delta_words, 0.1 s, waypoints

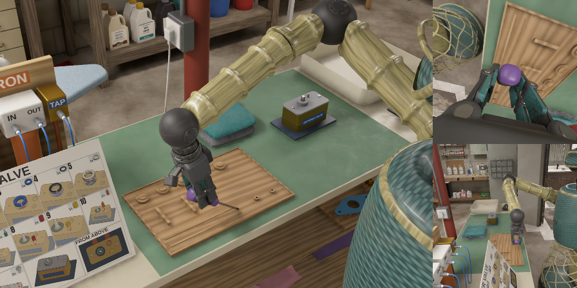R -12 917 1017, 22 96 16, -57 0 82, 32. Base. Camera 1043, 2 60 80, 100 -3 0

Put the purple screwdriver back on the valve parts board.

R left 27 down 63 near 20 tipnear 8 tipleft 12 close 6 B500500500
